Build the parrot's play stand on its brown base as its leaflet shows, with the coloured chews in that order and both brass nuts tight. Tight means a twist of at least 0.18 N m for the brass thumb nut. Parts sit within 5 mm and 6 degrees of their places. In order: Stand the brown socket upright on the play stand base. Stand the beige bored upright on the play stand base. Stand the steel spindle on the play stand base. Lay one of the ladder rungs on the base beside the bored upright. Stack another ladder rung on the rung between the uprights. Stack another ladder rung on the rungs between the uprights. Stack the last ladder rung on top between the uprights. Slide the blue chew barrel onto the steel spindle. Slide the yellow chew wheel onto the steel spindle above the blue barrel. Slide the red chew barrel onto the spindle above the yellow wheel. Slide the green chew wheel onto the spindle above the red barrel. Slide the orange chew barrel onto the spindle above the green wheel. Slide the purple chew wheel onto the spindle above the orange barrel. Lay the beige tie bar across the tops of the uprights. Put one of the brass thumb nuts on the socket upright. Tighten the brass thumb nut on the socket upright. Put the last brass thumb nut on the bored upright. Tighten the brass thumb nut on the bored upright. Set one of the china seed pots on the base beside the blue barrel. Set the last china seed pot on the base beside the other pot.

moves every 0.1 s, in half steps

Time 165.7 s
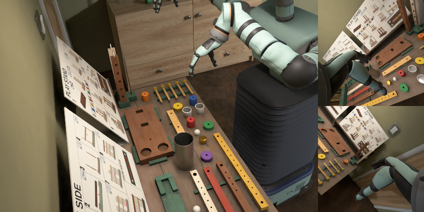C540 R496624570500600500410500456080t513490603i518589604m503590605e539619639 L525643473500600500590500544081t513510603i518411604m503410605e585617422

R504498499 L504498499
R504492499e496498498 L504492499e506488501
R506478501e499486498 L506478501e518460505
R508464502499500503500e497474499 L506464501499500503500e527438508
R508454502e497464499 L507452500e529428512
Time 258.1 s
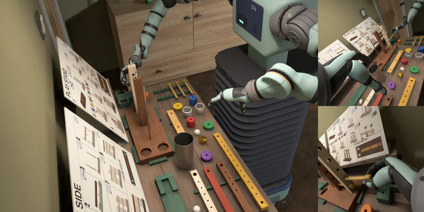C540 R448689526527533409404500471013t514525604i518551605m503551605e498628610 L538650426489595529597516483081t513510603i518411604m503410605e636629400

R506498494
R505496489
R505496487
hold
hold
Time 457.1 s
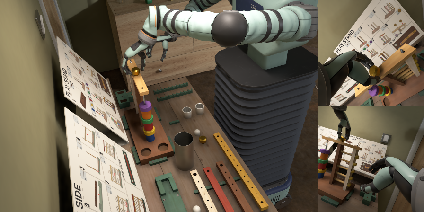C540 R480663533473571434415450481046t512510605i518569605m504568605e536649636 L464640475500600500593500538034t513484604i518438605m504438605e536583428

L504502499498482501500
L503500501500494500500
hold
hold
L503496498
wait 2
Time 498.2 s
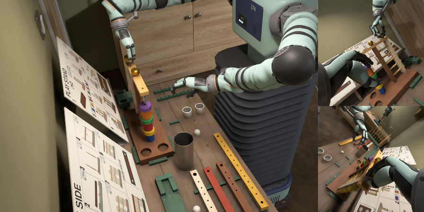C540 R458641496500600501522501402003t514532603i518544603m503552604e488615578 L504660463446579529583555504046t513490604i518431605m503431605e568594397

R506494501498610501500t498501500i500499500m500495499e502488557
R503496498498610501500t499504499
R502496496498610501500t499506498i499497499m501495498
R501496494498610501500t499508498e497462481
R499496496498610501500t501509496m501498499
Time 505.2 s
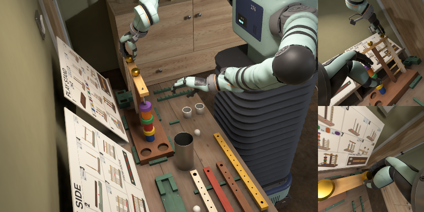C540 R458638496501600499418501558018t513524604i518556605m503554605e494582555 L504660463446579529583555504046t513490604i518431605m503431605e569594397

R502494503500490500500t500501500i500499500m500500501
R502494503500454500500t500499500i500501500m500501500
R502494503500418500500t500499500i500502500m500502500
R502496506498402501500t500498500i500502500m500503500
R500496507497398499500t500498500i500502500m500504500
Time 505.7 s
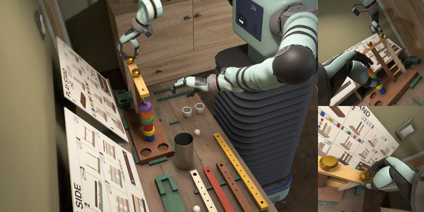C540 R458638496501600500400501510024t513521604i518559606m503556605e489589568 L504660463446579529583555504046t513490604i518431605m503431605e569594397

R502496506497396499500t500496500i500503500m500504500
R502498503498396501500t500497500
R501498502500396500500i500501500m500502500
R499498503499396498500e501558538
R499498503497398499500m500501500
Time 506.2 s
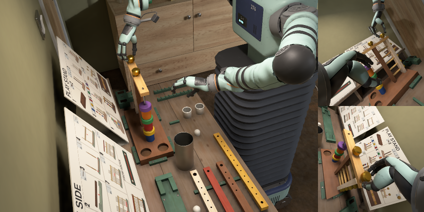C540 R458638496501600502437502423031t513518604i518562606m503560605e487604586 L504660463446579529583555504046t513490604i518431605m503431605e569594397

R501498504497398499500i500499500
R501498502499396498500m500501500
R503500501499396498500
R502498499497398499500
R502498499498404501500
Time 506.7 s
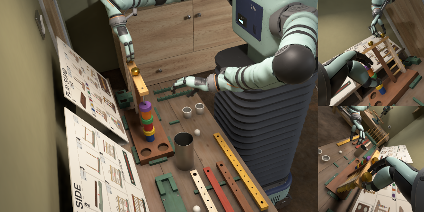C540 R457638496500600500537500407031t513518604i518561606m503561605e487611576 L504660463446579529583555504046t513490604i518431605m503431605e569594397

R503498501500440500500t500499500
R504498502500480500500
R504496502
R503496505501500502500
hold
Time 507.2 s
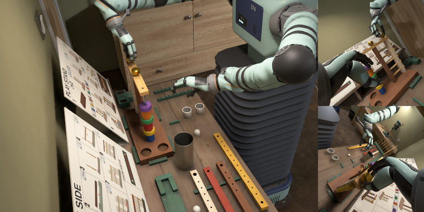C540 R457638496500600500553500415032t513517604i518561606m503561605e488610569 L504660463446579529583555504046t513490604i518431605m503431605e569594397

R501498502
hold
hold
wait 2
R502498503
R501500504
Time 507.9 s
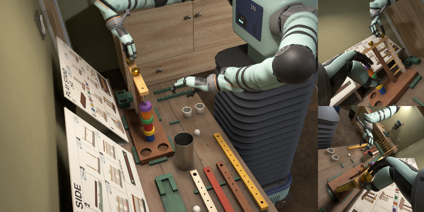C540 R457638496500600501553501415032t513517604i518561606m503561605e488610569 L504660463446579529583555504046t513490604i518431605m503431605e569594397

hold
hold
R504496502
hold
Rt500505500i500494500m500495500
R502496503500502500500
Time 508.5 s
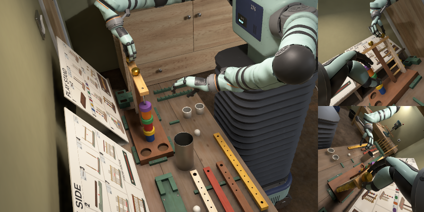C540 R457638496500600501553501415027t513519604i518559606m503559605e488610569 L504660463446579529583555504046t513490604i518431605m503431605e569594397

R502496503499504498500t500505500i500494500m500495500
R502496503499504498500t500499500i499498499m500498500
R502496503500526500500t501506499i499494498m500498499
R504496502501566502500t501513497i499491497m501497498
R505496504501594502500t502517495i500489497m501495498
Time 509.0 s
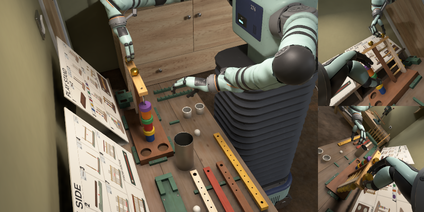C540 R457638496500600502530501405021t513522604i518555605m503557605e487611576 L504660463446579529583555504046t513490604i518431605m503431605e569594397

R505494504498602501500
R504494502497602499500m500493498
R504492499498602501500e502468525
R504492499498602501500
R503492501498604501500
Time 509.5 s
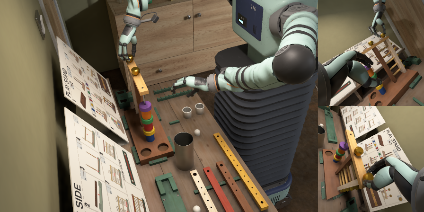C540 R458639497501600501431502427018t513524604i518554605m504556605e488604587 L504660463446579529583555504046t513490604i518431605m503431605e569594397

R503492501498602501500
R503492498499602503500
R503492501501602502500
R503492501503602501500
R503494501503602501500
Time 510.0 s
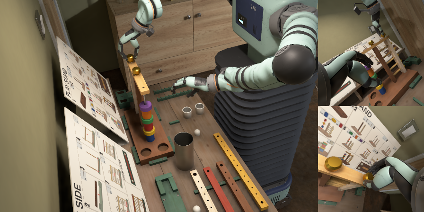C540 R458639496501600499400501506018t513524604i518554605m504556605e489590570 L504660463446579529583555504046t513490604i518431605m503431605e569594397

R503494501503602501500
R503492501501580502500
R501490502502538503500
R502490503501510502500t501511497i499493498
Rt501509498i499495499m500495498
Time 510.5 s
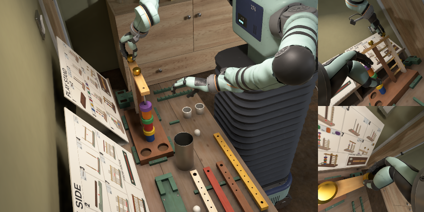C540 R458638496500600500418500558018t513524604i518553605m503556605e494582555 L504660463446579529583555504046t513490604i518431605m503431605e568594397

hold
R502494503
hold
hold
R502492503
hold
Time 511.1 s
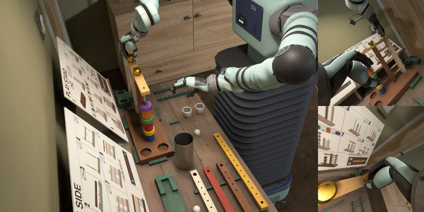C540 R458638496500600500418500558018t513524604i518553605m503556605e494582555 L504660463446579529583555504046t513490604i518431605m503431605e569594397

hold
R502494503
Rt501507499i500496499m500496499
R502494503500498500500t500502500i500499500m500499500
R502494503500490500500t500499500i500501500m500501500
R502496503500454500500i500501500m500501500
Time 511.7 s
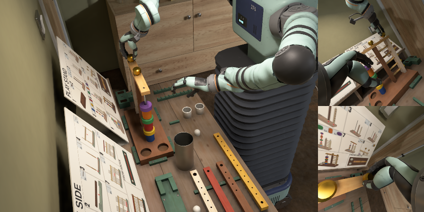C540 R458638495500600500414500551022t513521604i518555605m503557605e493582556 L504660463446579529583555504046t513490604i518431605m503431605e569594397

R503496505500418500500t500499500i500502500m500502500
R503494508498402501500t500499500i500502500m500502500
R500496507497398499500t499496499i500504499m500504499
R501496504499396498500
R502498503500396500500i500503500m500502500
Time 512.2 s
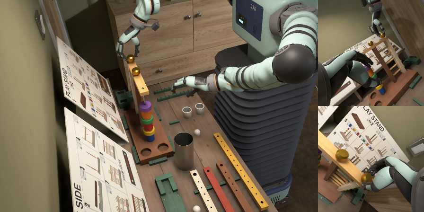C540 R458637496501600501408501461030t513518604i518559605m503562605e488595578 L504660463446579529583555504046t513490604i518431605m503431605e569594397

R502498503498396501500t499500500
R499498503497396499500t500501500
R499498503497398499500
R499498503497396499500t500500501
R501498502499396498500
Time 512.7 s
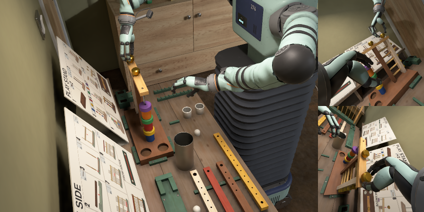C540 R457637497500600501481501402031t512518604i518561605m503562605e488607586 L504660463446579529583555504046t513490604i518431605m503431605e569594397

R501500502499398498500
R501498502499398498500
R502498499500404500500
R504496499498440501500
hold
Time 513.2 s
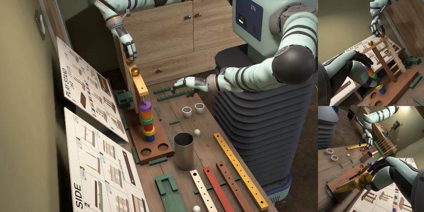C540 R457638496500600500553499415031t512518605i518561605m503562605e488610570 L504660463446579529583555504046t513490604i518431605m503431605e569594397

hold
R502498503501500502500i500501500
hold
R501498502
Rt500499500
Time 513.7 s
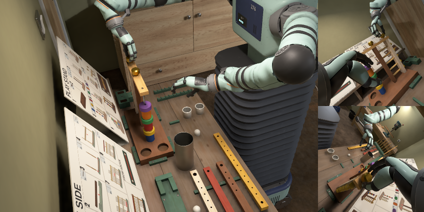C540 R457638496500600500553500415032t512518605i518562605m503562605e488609569 L504660463446579529583555504046t513490604i518431605m503431605e569594397

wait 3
R502498503
hold
hold
R502500503500502500500t501503500i500497500m500497500
R501500504499504498500t501506500i500495500m500495500
R501498504499504498500i500495500m500495500
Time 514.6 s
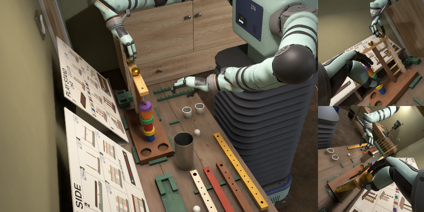C540 R457638496500600500552500415030t513518605i518560605m503560605e488610570 L504660463446579529583555504046t513490604i518431605m503431605e569594397

R502498503500510500500t500505500i500495500m500495500
R502498503501546502500t500502499i499498499m500499499
R502496503500584500500t500508498i499495499m501498499
R505494504500600500500t501514495i499492497m501497498
R507494503500604500500t502514496i500492498m500495498e502482554
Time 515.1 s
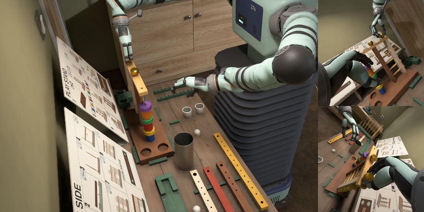C540 R457639497500600501501501400019t513525604i518555605m504558605e487610582 L504660463446579529583555504046t513490604i518431605m503431605e569594397

R506494501498604501500t502513497i500492498m500492498
R504492499497604502500
R504492499498604501500m500491498
R504492499498602501500t501512496i499492498m500491497
R503492501500602500500t501513496
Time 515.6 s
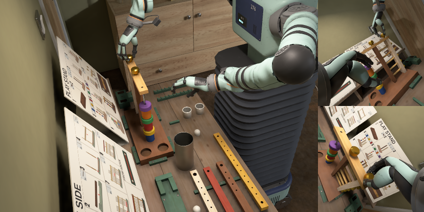C540 R458639496501600500418501443016t513526604i518553605m503556606e488599584 L504660463446579529583555504046t513490604i518431605m503431605e569594397

R503492501501604502500
R502492499501604502500
R502494499501604502500t501511497i500495499
R503494501503604501500t500510497m501493498
R502492503503596501500t500509498i500497499m501494498
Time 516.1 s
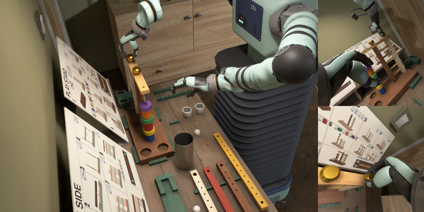C540 R458639496501600499407501537015t513526604i518552605m503556605e491585562 L504660463446579529583555504046t513490604i518431605m503431605e569594397

R502490503503560501500t500507498m501495498
Rt500506498i499499499m500496498
Rt500504499i500501500m500497499
Rt500502499i500501500m500496498
Rt500505499i500499500m501494498
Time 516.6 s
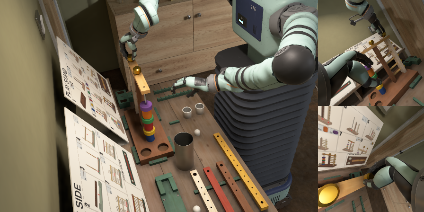C540 R458638496500600500420500560017t513525604i518553605m503556606e494582554 L504660463446579529583555504046t513490604i518431605m503431605e568594397

Rt500507498i500497499
R503494501t501510498i499496499
R503494501m500494498
hold
Rt500508498
Rt500506498i500498499m500495498
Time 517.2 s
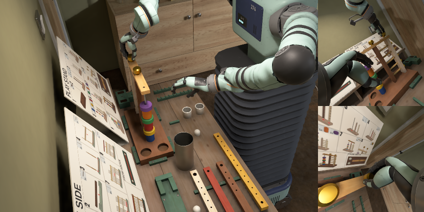C540 R458638496500600500420500560016t513526604i517553605m503556606e494582554 L504660463446579529583555504046t513490604i518431605m503431605e569594397

Rt500505499i500499500m500496499
Rt500503499m500498499
R502494503500498500500t500501500i500499500m501500500
R502494503500474500500t500499500i500501500m500501500
R503494505498432501500t500499500i500502500m500501500
R502494506498406501500t500499500i500503500m500502500
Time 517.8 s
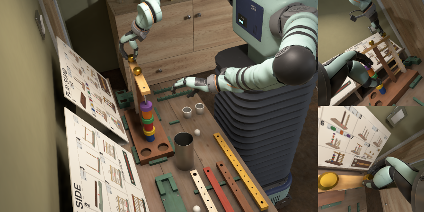C540 R458638496500600500405500530021t514523605i518555605m503558606e492584561 L504660463446579529583555504046t513490604i518431605m503431605e569594397

R500494507498398501500t499498500i500503500m500502500
R500496507497396499500t499494499i500505500m500505499
R502498506499396498500t498493499i500505500
R501498504500396500500i500504500m500502499
R501498502498396501500t499498500
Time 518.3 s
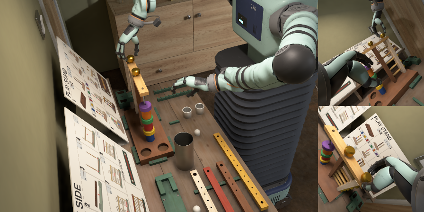C540 R458638496500600501422501437033t512516604i518561605m503563605e488598583 L504660463446579529583555504046t513490604i518431605m503431605e569594397

R501498502497396499500t500501500m500499500
R499498503499396498500
R499500503499394498500
R501500502498396497500
R500498500497396499500
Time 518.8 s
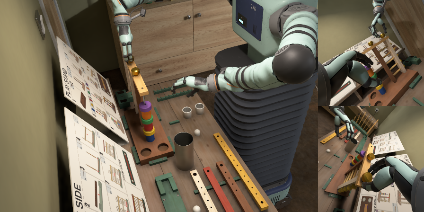C540 R457638497501600501509501400032t513517604i518562605m503562605e487609583 L504660463446579529583555504046t513490604i518431605m503431605e569594397

R502498499497396499500
R504498499500420500500
R504498499500460500500
R504496502
hold
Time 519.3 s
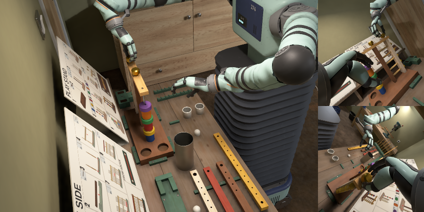C540 R458638496501600500554499416032t513517604i518562605m503562605e488609569 L504660463446579529583555504046t513490604i518431605m503431605e569594397

hold
hold
hold
hold
hold
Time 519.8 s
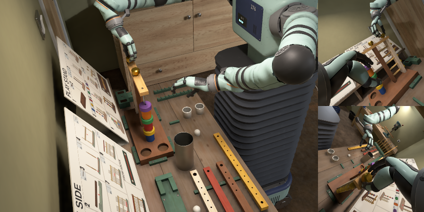C540 R457638496501600500553500415032t513517604i518562605m503562605e488609569 L504660463446579529583555504046t513490604i518431605m503431605e569594397

hold
R502500503
hold
R501498502
hold
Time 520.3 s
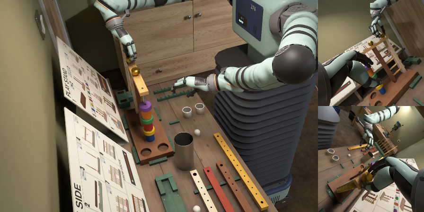C540 R457638496501600500553500415032t513517604i518562605m503562605e488609569 L504660463446579529583555504046t513490604i518431605m503431605e569594397

hold
R501496502499502503500t500502500i500498500m500497500
R499496503499504503500t500504500i500496500m500495500
R501498504501506502500i500496500
R502498503500512500500t500503500i500496500m500495500
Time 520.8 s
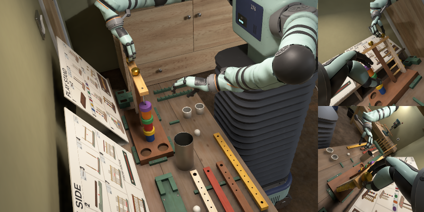C540 R457638496499600500551501414026t513520604i518559605m503558605e488609570 L504660463446579529583555504046t513490604i518431605m503431605e569594397

R502496503500546500500t500503500i500501500m500496500
R502496503501584502500t500502500i500499500m500499500
R505496504500600500500t501508499i500494499m500499499
R507496503498602501500t502513496i499489497m500498498e504484555
R506494501498602501500t502513496i499490497m500496498
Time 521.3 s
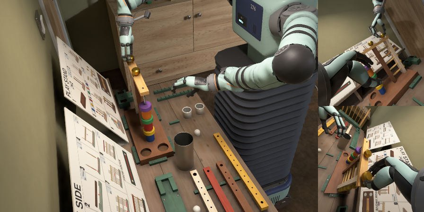C540 R457639497500600502472502404019t512524604i518557605m503555604e488608585 L504660464446579529583555504046t513490604i518431605m503431605e569594397

R504494499498604501500t502514496i499488497m500494499
R504494499498604501500t502513497
R503492498498602501500m501496499
R502492499500602500500
R503494501501604502500t503513496
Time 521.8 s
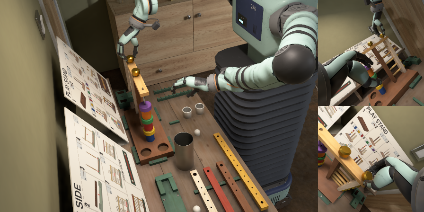C540 R458639496502600500405502470017t512524604i518556605m504553605e488595580 L504660463446579529583555504046t513490604i518431605m503431605e569594397

R503494501501604502500
R503494501501604502500
R503494501503604501500
R503494501503596501500
R503492501503560501500
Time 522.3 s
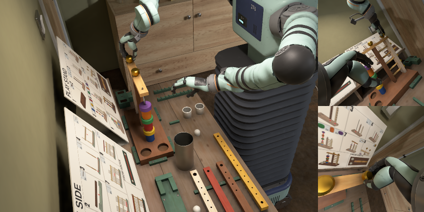C540 R458639496501600499418501557016t512525603i518556605m504553604e493582556 L504660463446579529583555504046t513490604i518431605m503431605e568594397

R503490501503522501500
hold
R502494506
hold
hold
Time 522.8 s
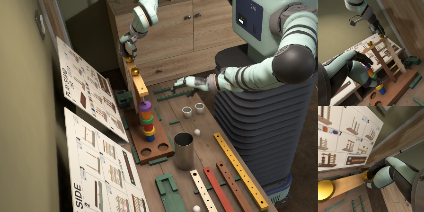C540 R457638496501600500421501561016t512525603i518556605m504553604e495581553 L504660463446579529583555504046t513490604i518431605m503431605e568594397

hold
R502494503
hold
hold
R503494505498498501500t502509498i500492498m500499500
R502494503498490501500t501503499i500497499
